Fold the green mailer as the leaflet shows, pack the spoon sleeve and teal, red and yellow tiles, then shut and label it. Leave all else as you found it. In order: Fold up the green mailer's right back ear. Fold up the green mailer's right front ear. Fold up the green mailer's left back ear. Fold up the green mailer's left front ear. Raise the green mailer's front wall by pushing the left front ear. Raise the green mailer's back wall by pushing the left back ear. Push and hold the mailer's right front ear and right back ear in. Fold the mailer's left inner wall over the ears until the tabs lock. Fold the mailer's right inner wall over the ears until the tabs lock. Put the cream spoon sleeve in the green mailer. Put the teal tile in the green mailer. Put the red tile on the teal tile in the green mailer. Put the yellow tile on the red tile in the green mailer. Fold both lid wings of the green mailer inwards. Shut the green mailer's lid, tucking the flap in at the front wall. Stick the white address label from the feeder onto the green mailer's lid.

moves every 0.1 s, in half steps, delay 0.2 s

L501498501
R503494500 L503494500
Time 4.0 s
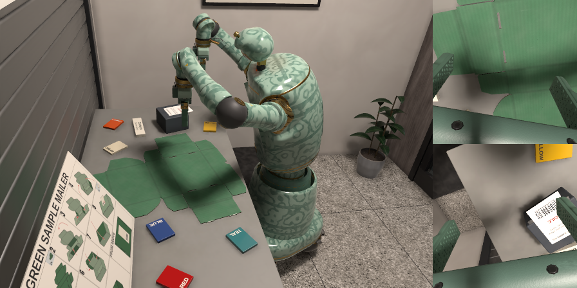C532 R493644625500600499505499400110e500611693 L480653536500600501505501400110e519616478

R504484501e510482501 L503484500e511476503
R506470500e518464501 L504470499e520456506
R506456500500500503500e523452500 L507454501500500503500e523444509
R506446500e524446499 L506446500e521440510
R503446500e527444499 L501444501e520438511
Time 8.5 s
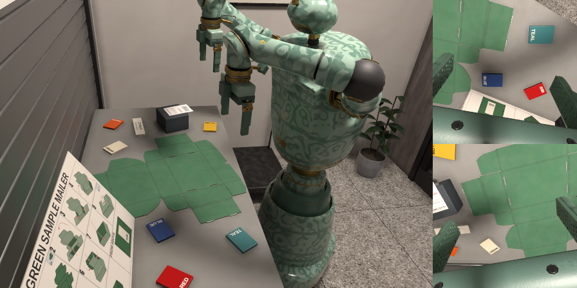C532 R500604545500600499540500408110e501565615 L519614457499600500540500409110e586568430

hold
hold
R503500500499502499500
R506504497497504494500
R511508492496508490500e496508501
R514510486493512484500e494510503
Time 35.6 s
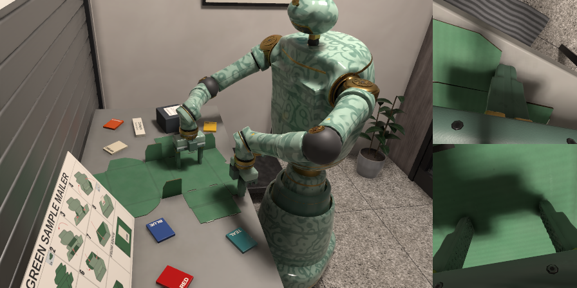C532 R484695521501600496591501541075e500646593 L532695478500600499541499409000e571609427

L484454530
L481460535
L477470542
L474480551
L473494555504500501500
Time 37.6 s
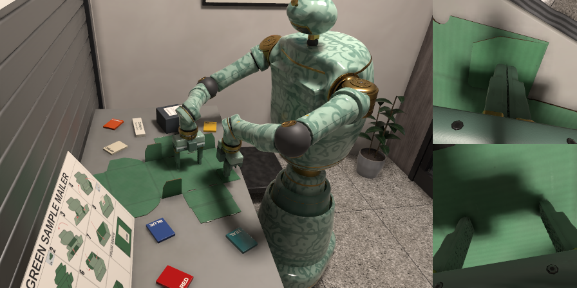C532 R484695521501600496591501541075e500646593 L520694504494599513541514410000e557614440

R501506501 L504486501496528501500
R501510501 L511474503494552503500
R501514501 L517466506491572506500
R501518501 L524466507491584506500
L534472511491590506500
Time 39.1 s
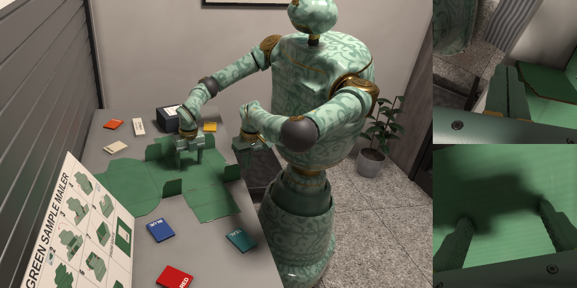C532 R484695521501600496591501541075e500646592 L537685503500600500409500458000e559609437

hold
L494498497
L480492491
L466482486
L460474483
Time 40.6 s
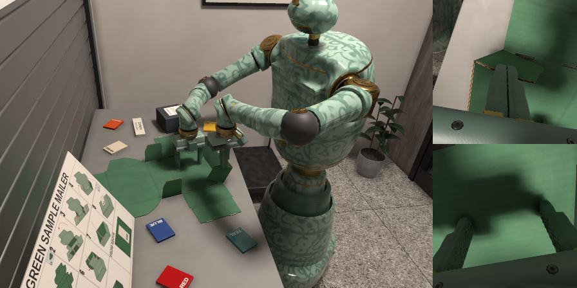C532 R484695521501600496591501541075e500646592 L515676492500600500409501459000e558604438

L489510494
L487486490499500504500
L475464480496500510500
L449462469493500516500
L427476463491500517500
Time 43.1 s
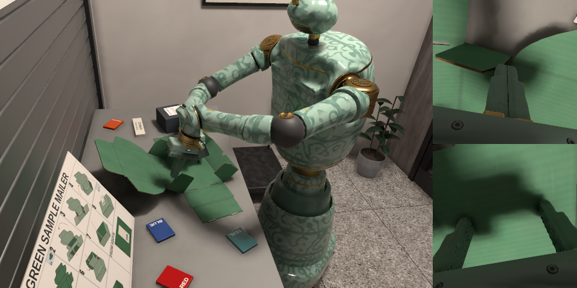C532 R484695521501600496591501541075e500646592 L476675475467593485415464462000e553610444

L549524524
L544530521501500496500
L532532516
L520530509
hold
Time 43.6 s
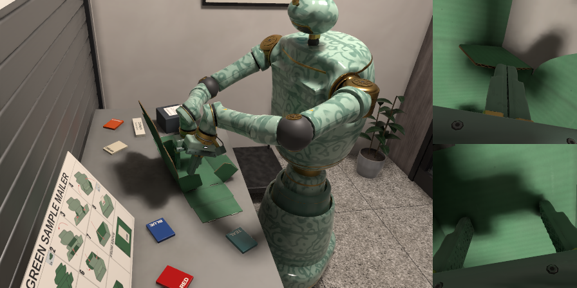C532 R484695521501600496591501541075e500646592 L489676481468594486415465461000e557609440

L499518499
hold
hold
R500488503
R499458504
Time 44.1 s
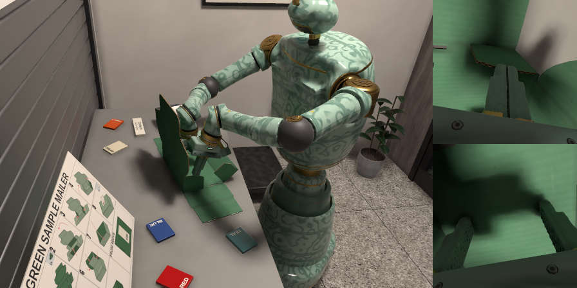C532 R484695521501600496591501541075e500646592 L492679482468594486414466461000e557610439

R497422508
R501408516
R507414527499498504500
R515424538499498510500
R531442554497500517500
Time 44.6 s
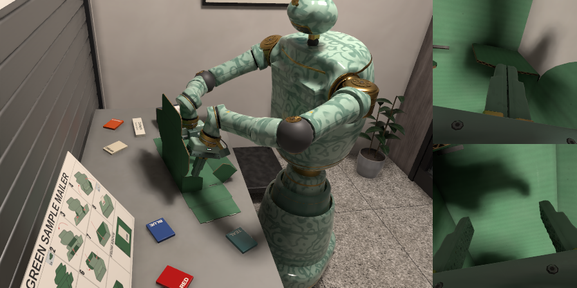C532 R484682523501600495591501541075e495639595 L492679482469594486414466461000e557610439

R544460567496500524500e493480569
R545474577494500525500
R536482577494500523500
R514502568497500514500
R494526557
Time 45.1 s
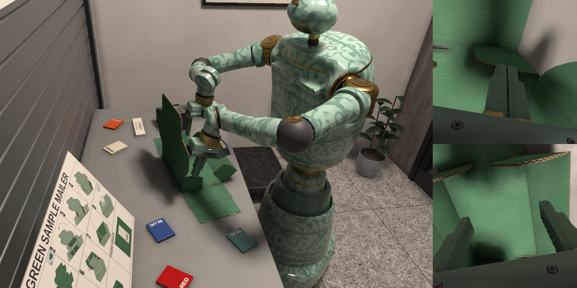C532 R493668537484598491589518542075e492631611 L492679482468594486414466461000e557610439

R489538534
R491538511
R483524491503500494500
R469512483506500492500
R459504479507500487500
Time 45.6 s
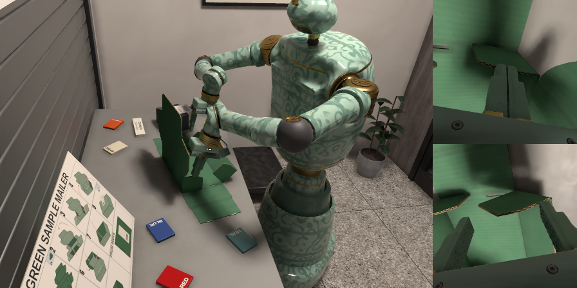C532 R493674548478597490588525541075e496635623 L492679482469594486414465461000e557610439

R458502480507500484500e493500467
R455508480507502484500
R456516479509502486500
R458522480507500487500
R462528481506500489500
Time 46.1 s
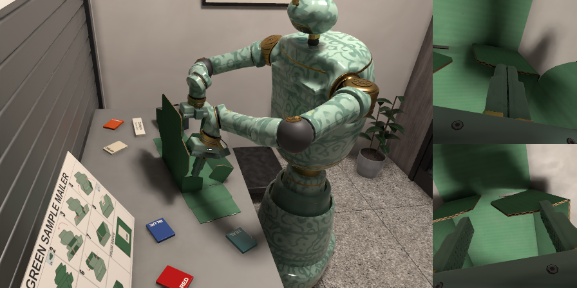C532 R484675544490599495590511542075e494634616 L492679482468594486414465462000e557610439

R475534489504500493500
R490536496
R500532500500500500500
hold
hold
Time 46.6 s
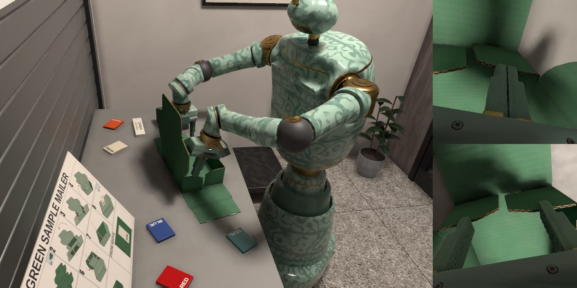C532 R476678540500600500591500542074e493634608 L492679482468594486414465461000e557610439

hold
L500490497
L503472494503492497500
L514466483511470494500
L531476469518446490500
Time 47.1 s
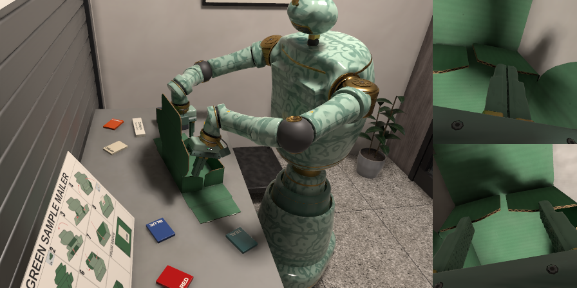C532 R475678540501600500591499542074e493634608 L492678482469594486414466461000e557610439

L544490456524424487500
L550502448527412485500
L555514437527404485500
L558524422523400486500e553492459
L561532411517400489500e558496459
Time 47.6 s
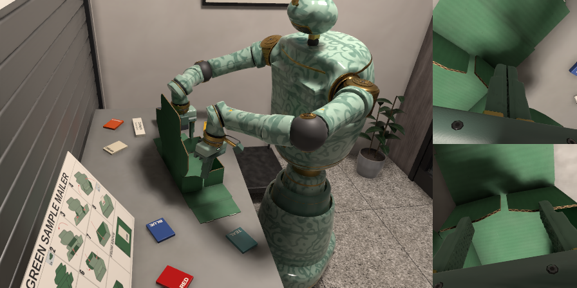C532 R475678540500600500591500542074e493634608 L502674472485598491450485415000e563605433

L561536408514402489500
L554534415511412489500
L544528431509430489500
L526516461504458493500
L511506486
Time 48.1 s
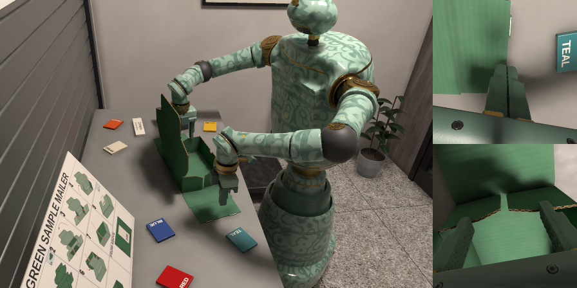C532 R475678540500600500591500542074e493634608 L516682450498600499531500405000e578605423

hold
L499500501
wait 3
L497500500
hold
hold
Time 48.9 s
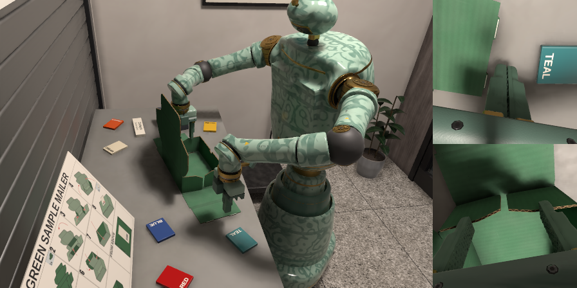C532 R475678540500600500591500542074e493634608 L519684446501600500542500409000e581605421

hold
R507526504 L499518501
L494536503
R506526503 L494546503500502500500
L493542504
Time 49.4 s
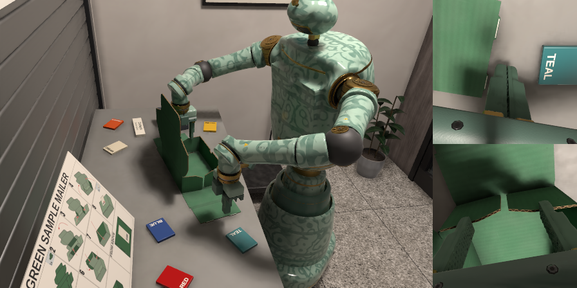C532 R475678540500600500591500542074e493634608 L518686446501600500542500409000e581606422

R504526501 L496536504
L496530507
L491520514
L489510520
L491504517
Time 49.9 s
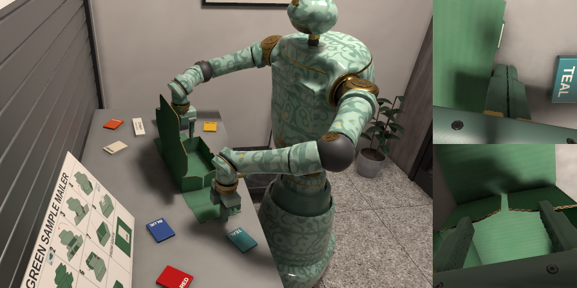C532 R475678540500600500591500542074e493634608 L517696447501600500541500409000e578612423

L493504513501500501500
hold
hold
L496500507
L497496506
R504526504 L496488507507500504500
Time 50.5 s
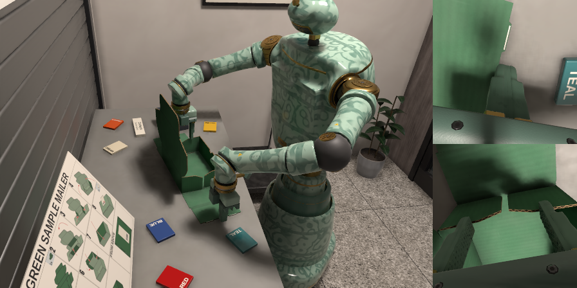C532 R475678539499600500591501543074e493635608 L517696448501600499542498409000e576612424

L493476510511500506500
L491464514516500507500
L490456521518500507500
L486456528523500511500
L484468535527500513500
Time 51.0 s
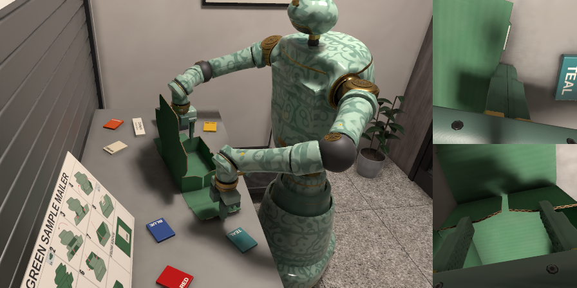C532 R475678539499600500591501542074e493635608 L516692449498600504542505409000e579611423

L480490542530500513500
L477516551530502513500
L476540552524500510500
L480548542518500507500e487534510
L484544535511500506500
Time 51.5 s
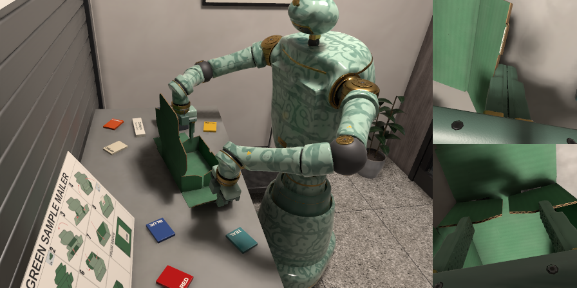C532 R475678539499600500591501542074e493635608 L513687456489596525540528412000e583613421

L487544530507500501500
L489518520
L491504514
hold
hold
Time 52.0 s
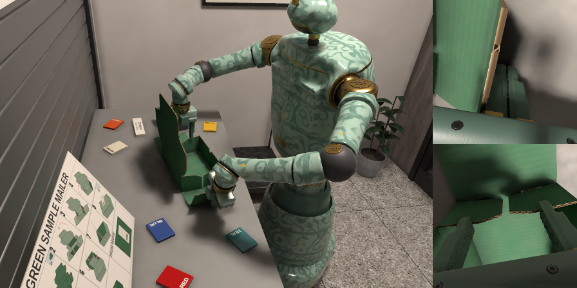C532 R475678539499600500591501542074e493635608 L510695464485593534539537416000e581619423

hold
L496502504
L496502507
hold
L494502506
L496502504
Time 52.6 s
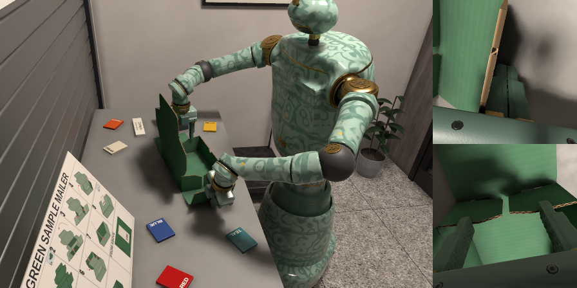C532 R475678539499600500591501542074e493635608 L509695465485593534539537416000e580619423

hold
hold
L494502506
L494502508
hold
hold
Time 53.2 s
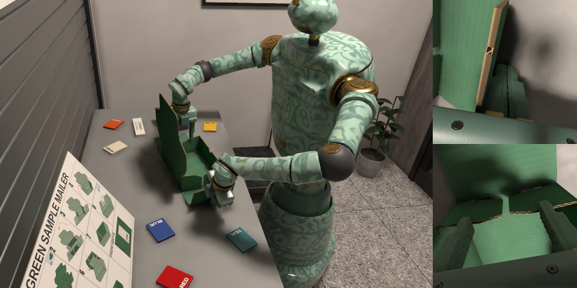C532 R475678539499600500591501542074e493635608 L509695465485593534539537416000e580619423

hold
L497496503
L497488503
L497478506
L494468508
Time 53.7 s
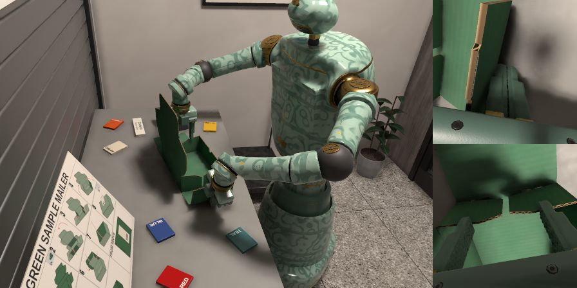C532 R475678539499600500591501542074e493635608 L509695466485593534539537416000e579619424

L491460514501500501500
L489458520503502503500
L487460524508510509500
L486462528513520516500
L483470531514528523500
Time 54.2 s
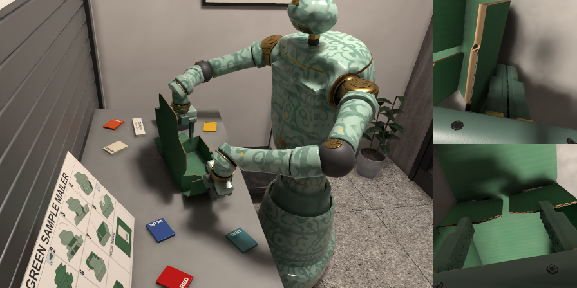C532 R475678540499600500591501542074e493635608 L507687469484592535538539416000e579615423

L483476534514532526500
L483482534514534528500
L486486531514532528500
L489490523510522521500
L493492513504512513500
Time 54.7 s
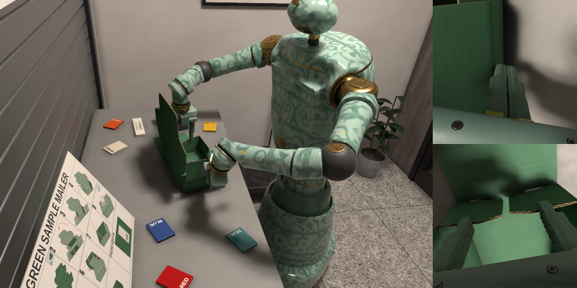C532 R475678540499600500591501542074e493635608 L504680477477584550508553415000e581619423

L496494507
hold
hold
L499500499
L499500499500500500540
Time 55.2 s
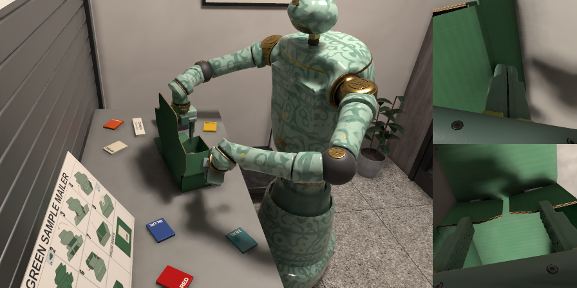C532 R475678540499600500591501542074e493635608 L502678480474579556493556417000e581622423

L497500500500500500540
L499500501500500500540
L499500501501500499526
hold
hold
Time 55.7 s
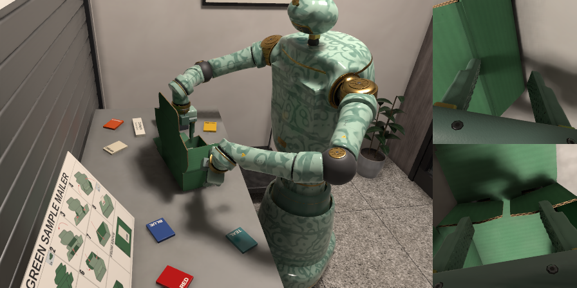C532 R475678539499600499591501542074e493635608 L502678480474579556493556417058e581621423

L496502504497502500500
L490502524482504501500
L480504545465506504500e443460522
L476504555453506504500e425452535
L474508551448504507500
